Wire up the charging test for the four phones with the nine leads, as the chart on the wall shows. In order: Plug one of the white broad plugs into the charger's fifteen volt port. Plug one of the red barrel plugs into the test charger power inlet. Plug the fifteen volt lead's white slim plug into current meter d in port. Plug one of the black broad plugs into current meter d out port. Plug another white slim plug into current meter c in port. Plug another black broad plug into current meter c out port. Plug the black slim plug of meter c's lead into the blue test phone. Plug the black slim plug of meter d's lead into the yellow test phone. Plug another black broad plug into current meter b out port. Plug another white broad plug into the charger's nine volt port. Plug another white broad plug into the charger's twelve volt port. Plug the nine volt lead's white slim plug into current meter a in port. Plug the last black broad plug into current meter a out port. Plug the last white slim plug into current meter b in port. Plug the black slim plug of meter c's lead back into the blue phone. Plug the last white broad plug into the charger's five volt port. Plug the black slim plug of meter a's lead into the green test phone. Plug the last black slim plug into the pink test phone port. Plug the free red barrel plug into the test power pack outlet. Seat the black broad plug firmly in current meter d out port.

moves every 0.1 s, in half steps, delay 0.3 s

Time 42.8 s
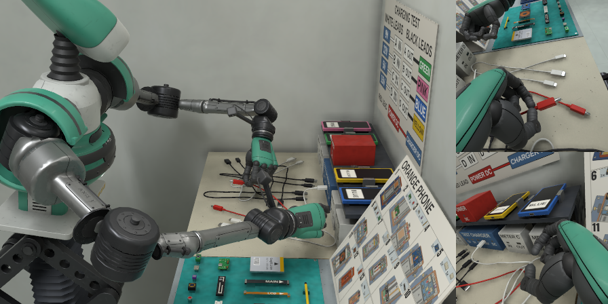C521 R543660547507551586599485501006t517531606i518562608m506543574r490540566l479539560e455621451 L509665599463592488469500595000t517462607i519449608m507455563r490457555l478458550e448622666

L526502504500426500500
L526502504500426500500
L524502502500428500500
L523502501500428500500
L523502498500428500500
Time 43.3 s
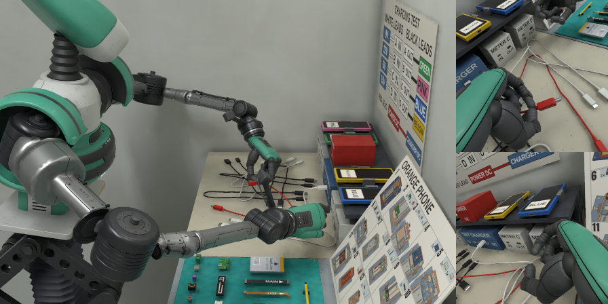C521 R543660547507551586599485501006t517531606i518562608m506543574r490540566l479539560e455621451 L517665600478592468416500555000t517462607i519449608m507455563r490457555l478458550e437614674

L525502498500428500500
L527502499501426498500
L527502499503426500500
L525502498503426500500
L527502497501426498500
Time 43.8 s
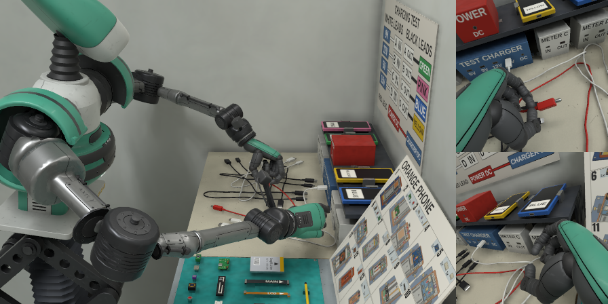C521 R543660547507551586599485501006t517531606i518562608m506543574r490540566l479539560e455621451 L525665600502592460400499492000t517462607i519449608m507455563r490457555l478458550e436615674

L527502497500426500500e554564431
L527504497502426501500e563556420
L529506496503426503500e564548410
L538514493503426503500e565542400
L549524492503428500500e567530391
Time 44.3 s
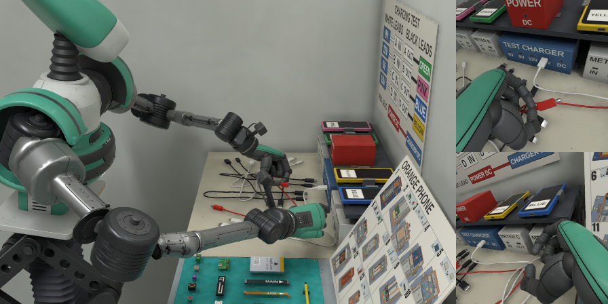C521 R543660547507551586599485501006t517531606i518562608m506543574r490540566l479539560e455621451 L533666600528591470427499431000t517462607i519449608m507455563r490457555l478458550e446632661

L550532490503436500500e559518398
L542526491502450501500
L526516494502468501500
L510508498
Lt504480486i504518486
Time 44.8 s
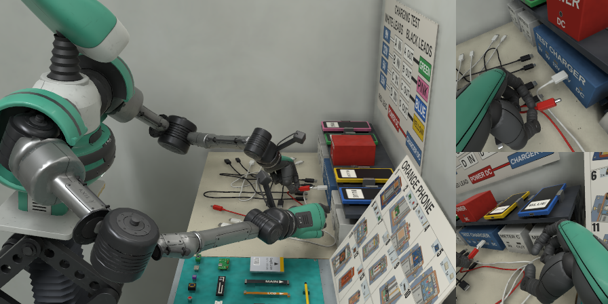C521 R543660547507551586599485501006t517531606i518562608m506543574r490540566l479539560e455621451 L545670600540591493484499401000t517462607i519449608m507455563r490457555l478458550e462641636

Lt503484490i503514490m500500499
Lt502489493i502510493r499500499
Lt502489494i502510494
hold
Lm500500501r500500501
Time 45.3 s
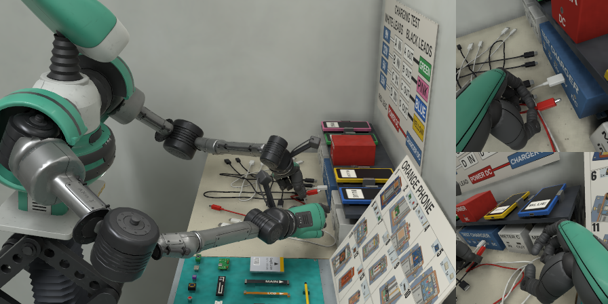C521 R543660547507551586599485501006t517531606i518562608m506543574r490540566l479539560e455621451 L549673599540592499498500400000t517462607i519449608m507455562r490457555l478458550e466641629

hold
hold
L515502497500500503500
L529504496
L525502498500500503500
